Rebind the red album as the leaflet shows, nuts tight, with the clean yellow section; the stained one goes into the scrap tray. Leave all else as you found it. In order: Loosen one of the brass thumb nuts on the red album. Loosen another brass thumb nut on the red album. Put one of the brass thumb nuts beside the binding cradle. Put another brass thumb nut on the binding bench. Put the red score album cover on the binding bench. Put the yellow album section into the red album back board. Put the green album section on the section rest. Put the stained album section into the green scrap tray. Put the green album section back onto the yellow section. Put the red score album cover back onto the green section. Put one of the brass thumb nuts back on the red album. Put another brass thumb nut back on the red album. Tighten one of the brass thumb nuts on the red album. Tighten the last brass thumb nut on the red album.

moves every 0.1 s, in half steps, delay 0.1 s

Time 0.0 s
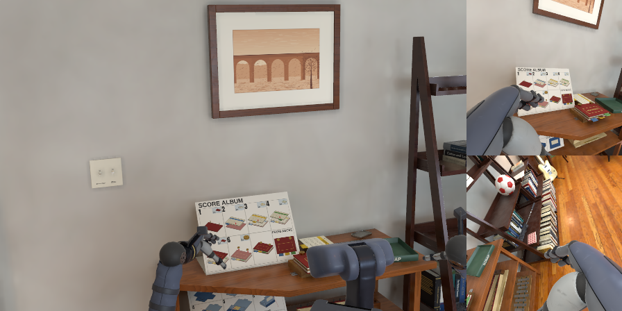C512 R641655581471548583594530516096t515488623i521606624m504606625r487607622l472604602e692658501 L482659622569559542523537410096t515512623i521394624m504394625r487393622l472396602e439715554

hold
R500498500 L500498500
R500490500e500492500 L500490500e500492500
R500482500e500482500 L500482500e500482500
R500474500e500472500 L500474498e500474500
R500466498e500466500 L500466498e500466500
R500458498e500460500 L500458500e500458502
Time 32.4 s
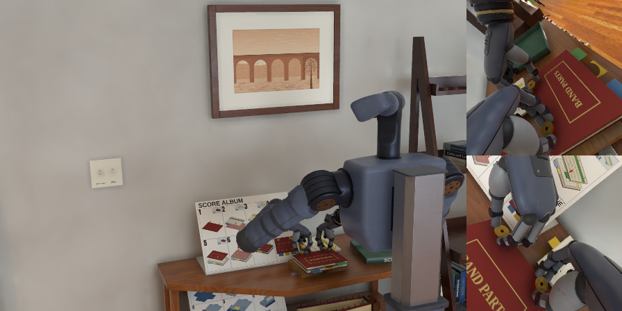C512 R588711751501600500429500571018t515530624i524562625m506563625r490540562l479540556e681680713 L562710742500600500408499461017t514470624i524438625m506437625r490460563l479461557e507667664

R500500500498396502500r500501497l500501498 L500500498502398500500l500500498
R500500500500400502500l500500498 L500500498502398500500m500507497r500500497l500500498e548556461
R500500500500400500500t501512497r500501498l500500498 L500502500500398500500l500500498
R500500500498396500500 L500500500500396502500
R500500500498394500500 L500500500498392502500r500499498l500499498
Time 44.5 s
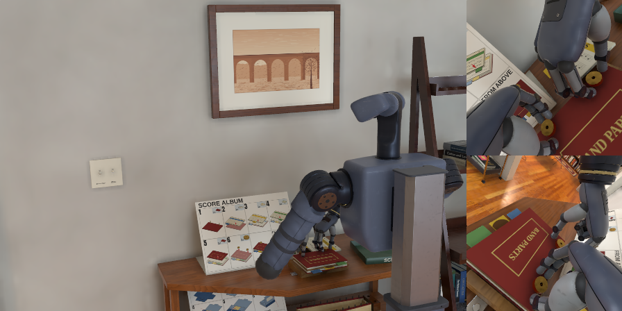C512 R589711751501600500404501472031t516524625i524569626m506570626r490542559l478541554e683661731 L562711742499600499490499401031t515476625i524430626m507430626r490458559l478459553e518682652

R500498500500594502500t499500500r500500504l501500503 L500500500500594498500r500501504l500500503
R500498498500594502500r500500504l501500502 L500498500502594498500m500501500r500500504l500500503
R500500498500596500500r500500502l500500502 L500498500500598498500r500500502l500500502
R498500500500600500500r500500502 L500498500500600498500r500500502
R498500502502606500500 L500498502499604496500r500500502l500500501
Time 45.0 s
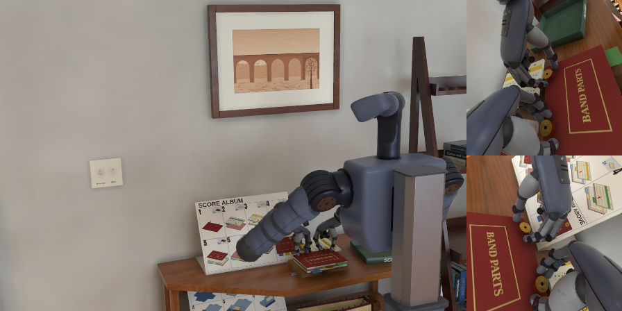C512 R589710751500600499414500550031t515523625i524569626m506570626r490541564l478540558e689669724 L562711742498600500421498439031t515476625i524430626m507430625r490459564l478460558e507671658

R498500500502610498500r500500501l501500501 L500498502499610496500r500500502l500500501
R500500500500610498500r500499501 L500498502500612498500
R500500500500598498500 L502498502500598498500
R500502498502556498500l500499501 L502498502500556498500
R500500498502518498500 L502498500l501501501
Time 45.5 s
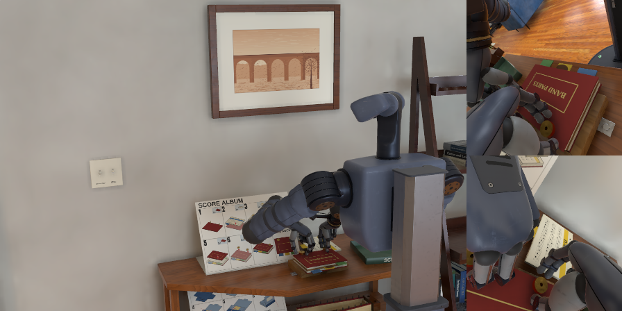C512 R588710751499600500491500600031t515523625i524569626m506570626r490540566l479539559e668683711 L562711742501600500404500529031t515476625i524430626m507430625r490459566l478460559e514663679

R502500498
hold
Rt500506500i500494500m500494500 Lt500494500i500507500m500505500
hold
Rt500506500i500493500m500494500 Lt500494500i500507500m500505500
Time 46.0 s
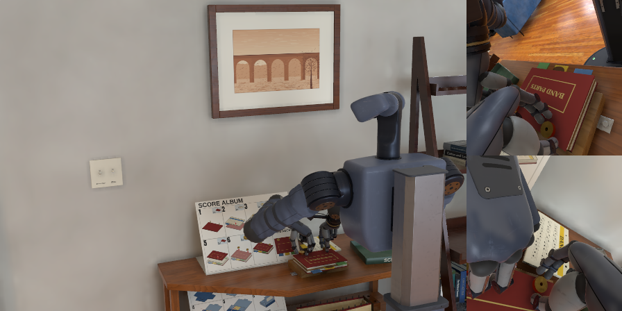C512 R588710751499600500492500600023t515527625i524565626m506566626r490540566l478539560e668683711 L562710742500600500404500529023t515472625i524435626m507434625r490459566l479461560e514663679

R500500500500498500500t500506500i500493500m500494500 Lt499500500i500507500m500505500
Rt500500499i500495499m500494499 L500500500500498500500i500507500m500505500
R500500500500496500500t501505499i499497499m500497499 L500500500500496500500t500496499i499503499m500501499
R500502498500494498500t501510497i499496498m500496497r500500498l501501498 L498500500500494502500t501490497i499503498m499502498r500500499l500499499
R500500498500488500500t501515496i498494498m500495497r500500497 L498500500500488500500t501485497i498505498m499504498r500500497l500500497
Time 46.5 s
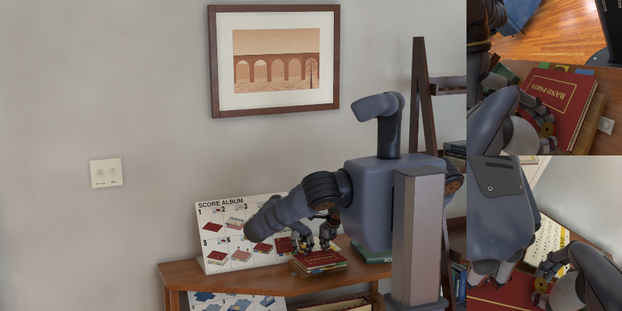C512 R588710751500600500489500599019t515528625i524562626m506563626r490540566l478539560e668683711 L562710742500600500404500527019t515472625i524439626m507437626r490459566l479461560e514663679

R500500498500476500500l501501497 L500500500500476500500t501489497l501500497
R500500500500456500500m500494498r500500497 L502500500500456500500t501491498r500500497l501500497
R500500500500432500500i499493498r500500497l501500498 L502500502500432500500i499506498r500500497l501499497
R500500500498410500500l500500498e574460537 L500500502500410500500
R500500500498398500500r500500497l500500498 L500500500500398500500i499505498r500500497l500500498
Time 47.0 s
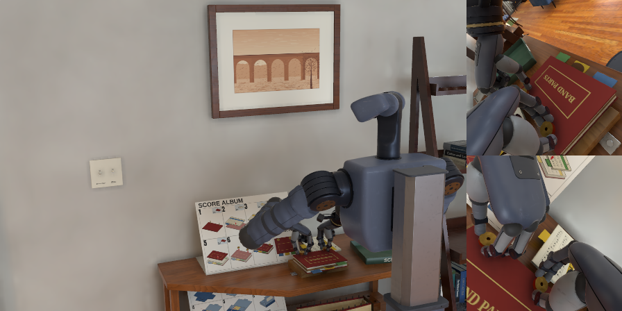C512 R588711751501600500441500581017t515530624i524562626m506563626r490540561l479540556e681677717 L563711742500600500403499476017t516470624i524439626m506437625r490460561l479460555e508667667

R500500500498394500500 L500500500502394500500r500500497l500500498e493534428
R500500500498396502500r500501497l500501498 L500500500502396500500t500489497i499506498m500505498l500500498e521552435
R500500500498402502500 L498500500500402500500t500488497i499507498r500499497l500499498
R500500500498406502500 L498500500500406500500m500506498
R500500500498406500500r500501498l500501498 L498500500500406500500t501488497e559552481
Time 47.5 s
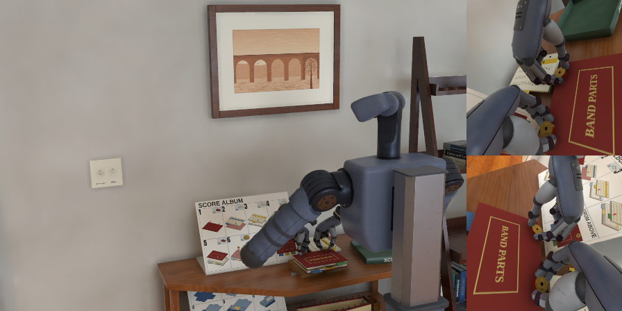C512 R589711751501600500400501508017t515530624i524562626m506563625r490541558l478541553e688665727 L563710742500600500455500411017t515470624i524439626m506436625r491459557l479460552e510675654

R500500500500406500500 L498500500500404500500m500507497r499499499l500499499
R500500500500402500500 L498500500500402502500
R500500500500396500500r500502499 L496500501498396502500
R500500500498412500500 L498500498498412502500
R500500498498454500500 L498500498500454502500
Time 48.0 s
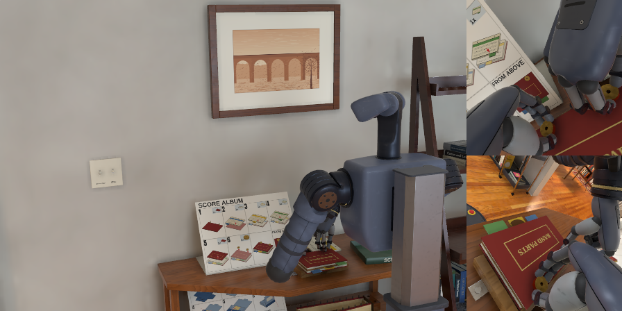C512 R589710751500600500437500422017t515530624i524562626m507563625r490543556l478542551e669656735 L563710742501600500549499413017t515470624i524439626m506436625r490458556l478458551e536690655

R500500498500486500500 Lt501490497m500506498r500499499
Lt501489497
Lt500488497
L500500498500500500500
hold
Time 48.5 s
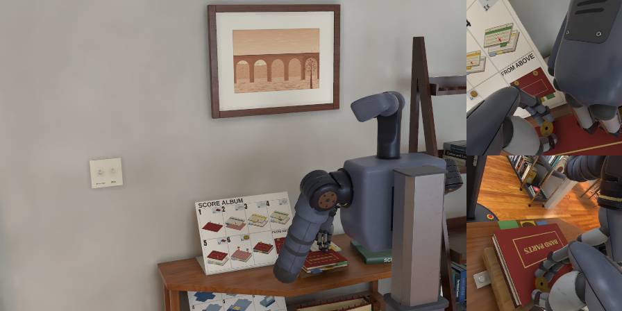C512 R589710751500600499442499418017t515530624i524562626m507562625r490543556l478542551e667656735 L563710742501600501555500416017t516470625i524439626m507436625r490457556l478458551e538691655

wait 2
Rt500508498i499496499m500496499 L498500498t500492498i499505498m499505498
R498500498502502500500t500502500i500499500m500499500 L498500498498504502500t500498500i500501500m500501500
Rt500499500i500501500m500501500 Lt500501500i500499500m500499500
R500500500500508500500t500498500i500502500m500503500 L498500498500510502500t500502500i500498500m500497500
R500500500500540500500t500497500i500504500m500504500 L498502498500544500500t500503500i499497500m500497500
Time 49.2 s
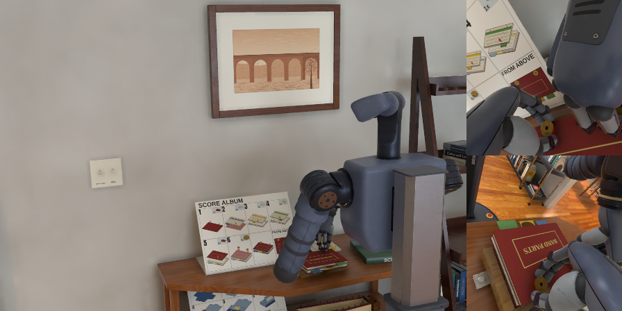C512 R588710751500600500441500419020t516528625i524563626m507563626r490543556l478542551e668656735 L563710742500600500554500416020t516471625i525437626m507435626r490457556l478458551e538691655

R500500500500576500500t500495500i500507500m500506500r500499501l500500501 L498502500500580500500t500505500i499494500m500495500r500500501l500500501
R500500498500594500500i500507500r500498504l501498503 L500498500500596500500t499505500i499492500m500497500r500500503l500501504
R500500498500598500500t500498500i500504500l501497504 L502498500500600500500i500495499r500503505l501503504
R500498500500596502500r500498506l500499504e560526471 L500498500500600498500t499501499i500499499r500502506l501502505
R500500500500594502500r500499504l500500503 L500498500500596498500r500501503l500500503
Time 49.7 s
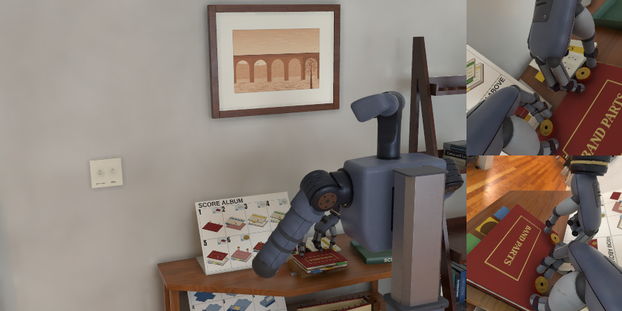C512 R588711751501600500402501481032t515523625i524571626m507570626r490541559l479539555e683661731 L563711742499600499481499402032t515477625i524429626m507430626r490459560l479461555e520683652

R500500498500594502500i500499500l500500502 L498498500502594498500r500500502l500500503
R500500500500594500500r500500502l501500502 L498498500501596496500r500500502
R500500500500596500500r500500502 L498496502501598496500l500500502
R498500500502602500500r500500502l500500502 L498498502500604498500r500500502
R498500500502608500500r500500502 L500498502500608498500r500500502l501500501
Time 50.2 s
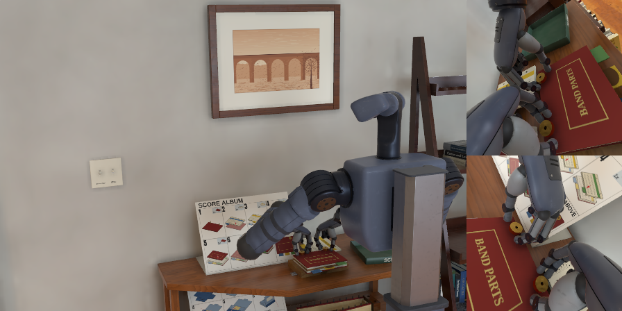C512 R588710751499600500431500572031t515523625i524570626m507570626r490540564l479540558e685674720 L562711742499600499407498463031t515476624i524430625m507430626r490460564l478461559e508669664

R498500500500610498500 L500496502502610498500r500500502
R500500500500600498500l501500501 L500496502501600496500
R500500498502562498500 L500496502500562498500
hold
hold
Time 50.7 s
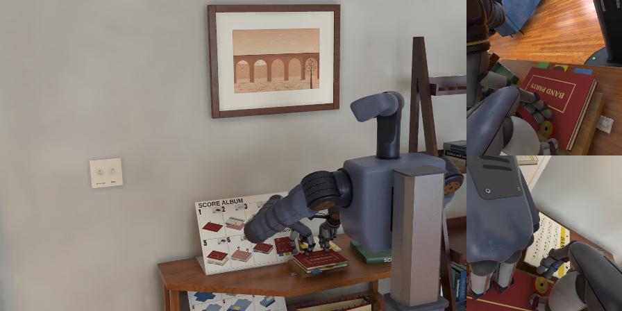C512 R588710751499600500492500600031t515523625i524570626m507570626r490540566l479539560e669682712 L562710742500600500405500530031t515476624i524430625m507430626r490460566l479461559e514663679

hold
R500500500t500506500i500493500m500494500 Lt500496500i500504500m500506499
hold
Rt500506499i500493499m500494499 L500500500500498500500i500504500m500505500
R500500500500498500500t500506499i500493499m500494499 Lt500497500i500504500m500504500
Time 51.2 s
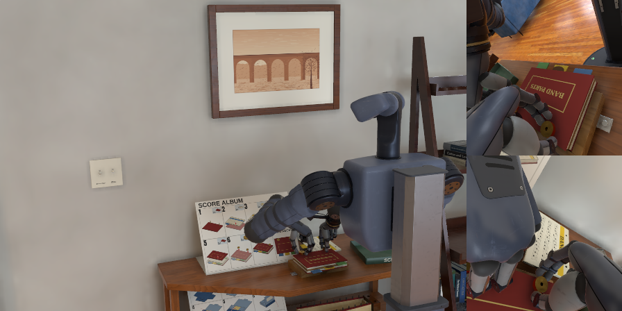C512 R588710751500600500492500600021t515528625i524564626m507565626r490540566l479539560e668682712 L562710742500600500405500530024t515473624i524433625m507435625r490460566l479461559e515663680

R500500500500496500500t500501500i500497500m500499500 L500500500500496500500t500497500i500504500m500499500
R500500500500494500500t500505499i499497499m500498499l500500499 L500500500500494500500i500505500
R500500498500488500500t500510497i498495498m499496498r500500497l500500497 L500500500500490500500t500502500i500505500
R502500498500480500500t501513496i498494498m499494498 L500500500500482500500t501500500i499500500m500501500
R502500500500460500500m500494498r500500497 L500500500500460500500t501495499i499501499m500503499r500500499
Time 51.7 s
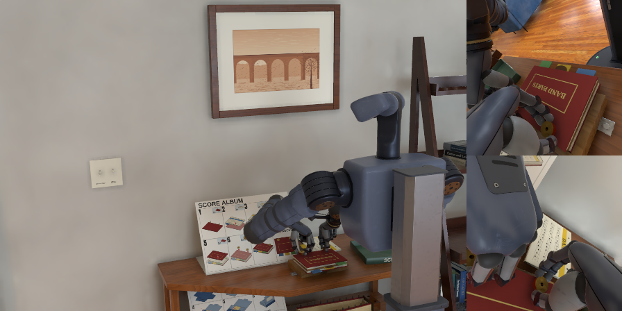C512 R588711751500600500484500599018t516530624i524562626m506563625r490540564l479540558e670682712 L562710742500600500403500523021t515473624i524438626m507434625r490460566l479461559e514663678

R500500500500438500500t500511497i499493498r500500497l501500498e556476528 L500500500500436500500i499502499r500500497l500500497
R500500500500414500500m500495498l501501498 L500500498500414500500t500495499
R502500500498398500500r500500497l500500498 L500500500502400500500t501494499m499503499r500500497
R502500500498394500500r499500497l500500498 L500500500502396500500t501493499i499504499r500500497l501500498
R502500500498398500500 L500500498502398500500t502492498i499505499m500504499l501499498e501532439
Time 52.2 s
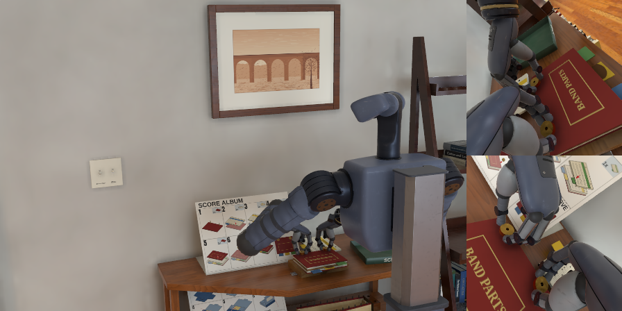C512 R588711751501600500417501555017t516530624i524562626m506563625r490540560l479540554e687671722 L562711742499600500417499444018t515470624i524437625m506436625r490460562l479461556e507670661

R500500500498404502500r500501497l500501498 L500500500500402500500t502491498m500505499r500500497l501499498
R500500500498406502500 L500500500500406500500t502490497i499507498m500506498l500500498
R500500502500406502500e476454537 L500500500500408500500r500499497l500500498
R500500502500406500500t500511497r499501499l500501499 L500500500500406500500l500500498
R500500502498404500500 L500502500500402500500r500499498l500499498
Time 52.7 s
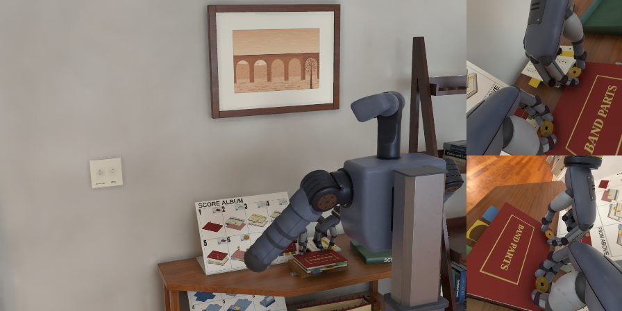C512 R589711751500600501402501479017t516530624i524562626m506563625r490541557l479541552e686660731 L563710742500600500483500401017t515469624i524438626m506436625r490459558l479460553e513678653

R500500500498396500500 L498502500500396502500
R500498500498402500500t499511497r500502499l500500499 L500500500498402502500m500505498r499499499l500499499
R498498500498440500500 L500500498498440502500
R498498500500478500500
Lt500490498r500499499
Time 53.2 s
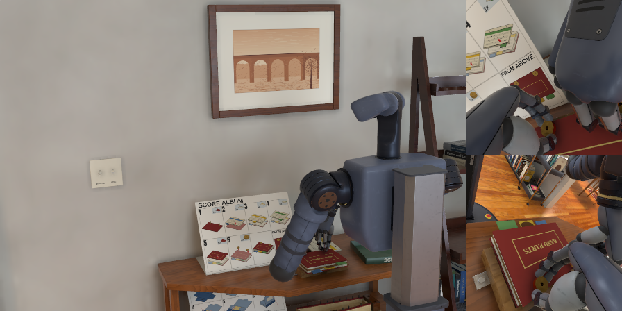C512 R589711751499600500442499419017t516530624i524562626m506563625r490543556l478542551e668655736 L563710742500600501554500416017t516470624i524438625m506437625r490458557l478459551e535689656

L500500498498500500500
hold
Ri499494498 Lm500504499l500499500
Rt500505499i500497499m500498499 Lt500496499i499503499m500502499
Rt500499500i500501500m500501500 Lt500501500i500499500m500500499l500501500
R500500498500502500500t500498500i500502500m500502500 Lt500502500i500498500m500499500l500501500
Rt500497500i500503500m500503500 L500500498500504500500t500503500i500497500m500497500
R500500498500526500500t500497500i500504500m500504500 L500500500500528500500t500504500i500497500m500496500
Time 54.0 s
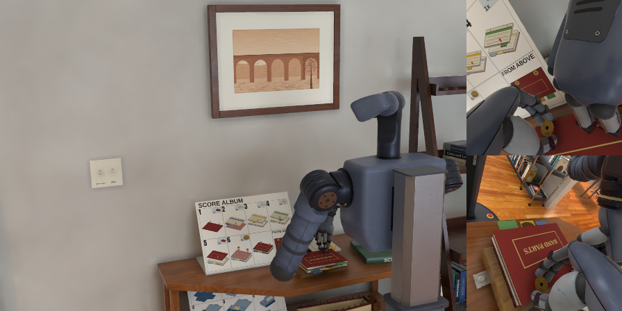C512 R588710751500600500442500419021t516528624i524563626m506564625r490543556l478542551e668655736 L563710742500600500554500416020t516471624i524436626m507436625r490457556l478459551e535689656

R500500500500564500500t500496500i500506500m500505500r500498502l500499502 L500502500498564500500t500504500i500494500m500496500r500502502l501500501
R502500500500590500500r500499504l500499503 L500500500500590500500i500496500r500501504l501501503
R502500500500598500500t500499500r500498507l501497504 L502498498500598500500l501503504
R500500498500596500500l501499505 L500498498500598498500t499501500r500501506l501501505
R500500498500592502500r500500504 L500500500500594498500r500501505
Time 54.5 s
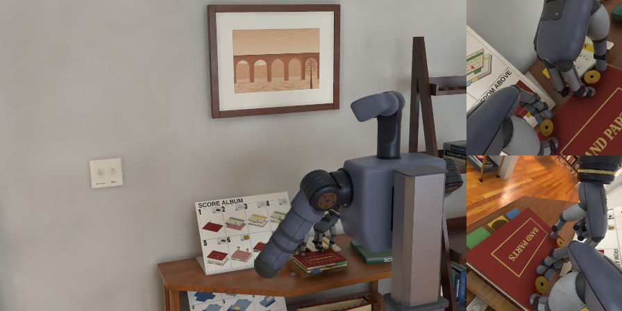C512 R589710751501600500406501466031t515523624i524570626m506570625r490541560l478540554e682659732 L562711742499600500497500400030t516476624i524430626m507431625r490459559l478460554e519683652

R498500500500590502500r500500502l501500503 L498498502502590498500m500499501r500501505l500500502
R500500500500590500500r500500502l500500502e510542468 L500498500500592498500r500500502l500500502
R500500500500594500500l500500502 L500498500500594498500m500499500r500500502
R500500498500600500500r500500502 L500498502500600498500l500500502
R500500500500606500500r500499501 L500498502500606498500
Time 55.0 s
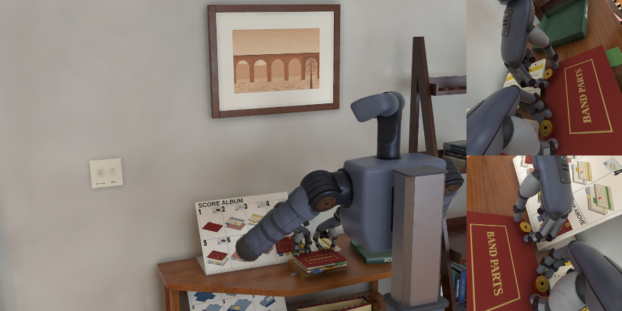C512 R588710751500600500413500549031t515524624i524570626m506570625r490541565l478539559e689668725 L562711742499600500422499438031t515476624i524430626m507430626r490460565l479461558e506670659

R500502500500610500500 L500498502500610498500
R500502500502612498500e406542463 L500500502500610498500
R500500498501582496500 L502498500498582498500
R500500498500538498500 L502496500498538498500
R502502498500510498500
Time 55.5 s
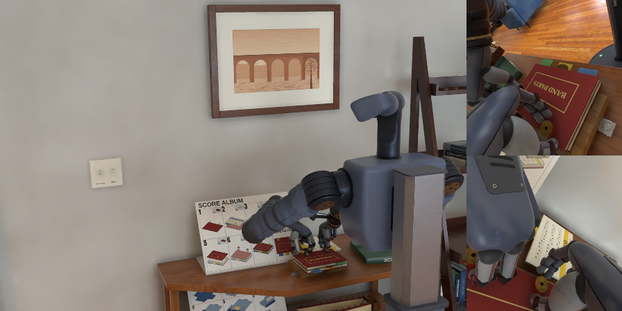C512 R588710751499600500488500599031t515524624i524570626m506570625r490540566l478539559e671680715 L562711742500600500403500526031t515476624i524430626m507430625r490460566l478461560e513662679

hold
Rt500501500i500498500m500499500 Lt500499500i500502500m500501500
Rt500505500i500494500m500495500 Lt500495500i500506500m500505500
hold
R500500500500498500500t499505500i500494500m500495500 L500500500t500495500i500506500m500505500
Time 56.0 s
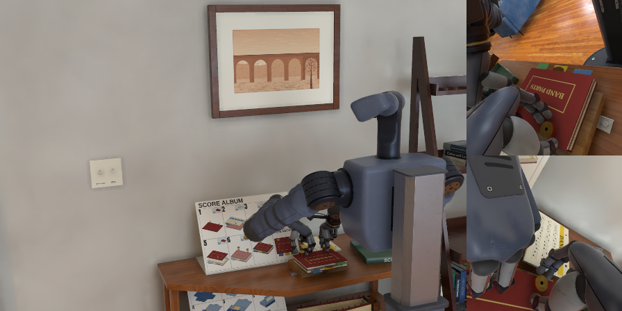C512 R588710751500600500492500600025t516526624i524566626m506567625r490540566l478539559e669680714 L562710742500600500404500530025t515474624i524434626m507433625r490460566l478461560e514662680

Rt499504500m500495500 L500500500500498500500t500496500i500506500m500505500
R500500500500496500500t500504500i500499500m501500500 Lt500501500i500506500m500505500
Rt500503499i499497499m500498499 L500500500500496500500t500498499i499502499m500501499
R500500500500492500500t501508497i499495498m500496498r500501498l501500498 L500500500500492500500t501492498i499503498m499502498r500500499l501500499
R500500500500486500500t501511496i499492497m500494497r500500497 L498500500500486500500t501487497i499504498m499503498r500500497l501500497
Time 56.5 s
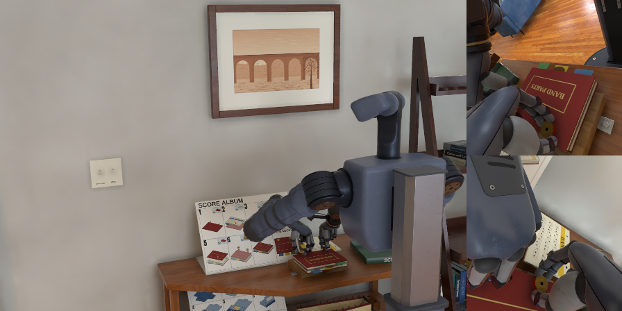C512 R588710751500600500490500599020t515529625i524564626m506565626r490540566l478539559e670680714 L563710742500600500404500528020t515473625i524439626m507437626r490460566l478461560e514662679

R500500500500468500500i499493498r500500497l501500497 L500500500500468500500t501487496i499506498m500505498
R500498500500446500500t501511497m500495498r500500497 L502500500500446500500t501492498i499504499m500504499r500500497l501500497
R500498498500422500500t500509498i499495499m500496499r500500497l501500498 L502500500502422500500r500500497l501499497
R500500498500404500500t500507498i499496499m500497499r500500497l500500498e572452539 L500500500502404500500i499504499r500500497
R500500498498396500500t500508498i499495499r500500497l500500498 L500500500500396500500t500492498r500500497l500500498
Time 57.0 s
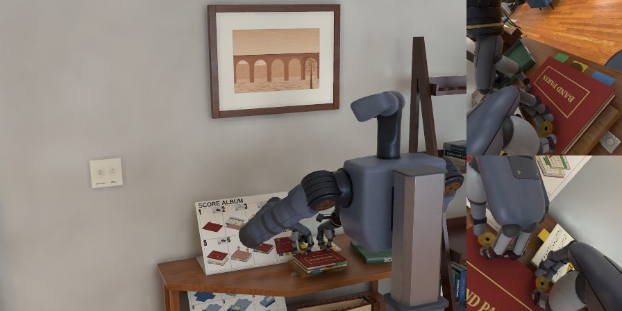C512 R588711751501600500451500587018t516530624i524562625m506563625r490540562l479539556e680676718 L562711742500600500401500487018t515470624i524438625m506436625r490460562l479461555e509665670

R500500500498396500500t501509498m500496499l500500498 L500500500500398500500i499505499r500500497l500500498e504540434
R500500500498402502500t501511497i499494498m500495498r500501497l500501498 L500500500500402500500t501490497i499506498m500505498l500500498e528556442
R500498500498408502500l500501498 L498500500500406500500t501489497m500506498r500499498l500499498
R500500500498412502500 L498500500500410500500
R500500500498410500500r499501499l500501499 L498500500500410500500r500499499l500499499
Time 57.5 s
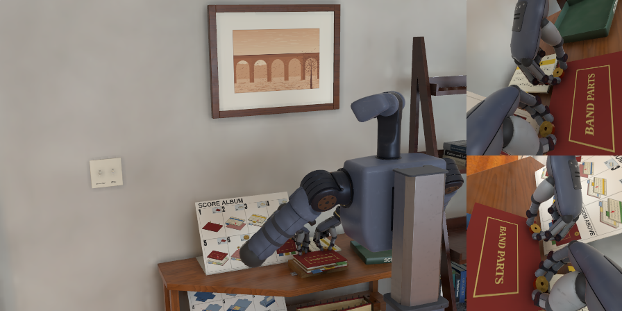C512 R589711751500600500400500504017t516530624i524562625m506563625r490541557l479540552e688659731 L563711742500600500459500409017t515470624i524439625m506436625r490460558l479460552e513678653

R500498498500408500500 L498500500500408502500r499499499l500499499
R500500498500404500500 L498500498500404502500
R500500498500396500500r500502499l500501499 L498500498500398502500
R500498498498416500500 L498500498500416502500i498507498r500499499
R498498498498460500500 L498500498498458502500
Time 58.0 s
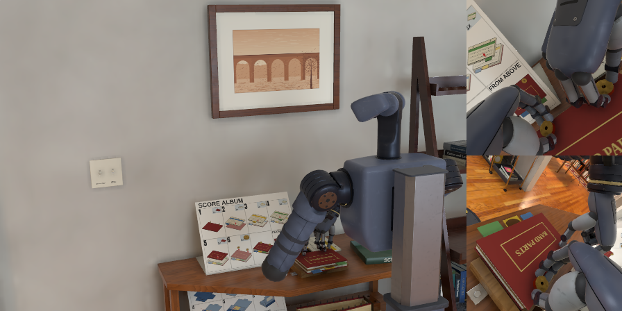C512 R589711751500600500428500430017t516530624i524562625m506563625r490542556l478541551e673655736 L563711742501600500537500407017t515470624i524438625m506436625r490459557l478459551e531689654

R498498498500490500500
Rt499509498i499495499m500497499
Rt499507498i499496499
Rm500498500
hold
R498498498
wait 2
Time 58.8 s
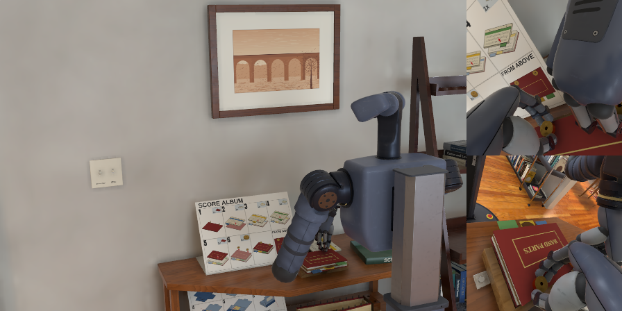C512 R588710751500600500442499419018t516530624i524562625m506563625r490543556l478542551e668654736 L563710742500600500554500416017t516470624i524438625m506436625r490458556l478459551e537690656

L500500498500500500500t499490497r500499499
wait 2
Rt498508498
Rt499505499i500497499m500499499 L498500498t499494499i499504499m500504499
Rt500501500i500499500m500499500 Lt500499500i500501500m500501500
Rt500499500i500501500m500501500 L496500499500504500500t500501500i500499500m500499500
Rt500498500i500503500m500503500 Lt500502500i500498500m500497500
R500500498502516500500t500497500i500504500m500504500 L498500498498518500500t500503500i500496500m500496500
